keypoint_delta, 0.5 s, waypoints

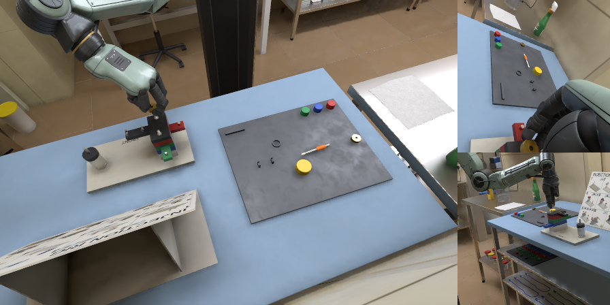R -214 439 419, 0 100 0, 94 0 -33, 16, tips 19 37 149, 31 72 150, 8 73 150, -14 52 67. Base. Camera 600, -4 85 53, 100 4 0

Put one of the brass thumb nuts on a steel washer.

R499512499513500495485501505t501512497i499494498m501496499r500500500 B500500500
